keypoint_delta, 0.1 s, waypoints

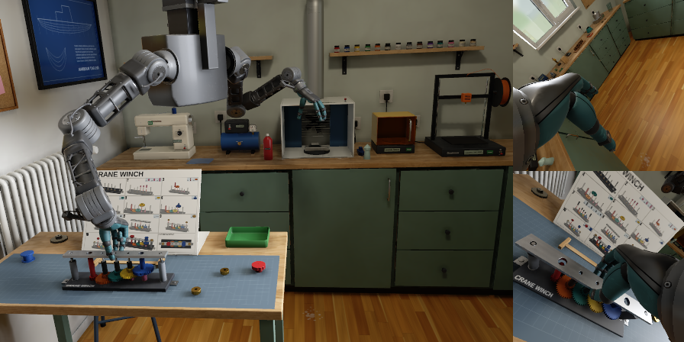R -448 557 1118, -1 100 -1, 9 1 100, 27, tips 15 26 124, 24 68 125, 6 68 125, -10 43 56. L 234 306 1905, 0 100 0, -81 0 59, 96, tips 15 12 123, 21 -106 124, 4 -106 125, -13 -107 122. Base. Camera 660, -1 28 96, 100 5 0

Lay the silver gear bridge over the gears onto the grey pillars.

R500516499501501517499500488t501517495i499492498m500492497r500500500 L500501500 B500499500
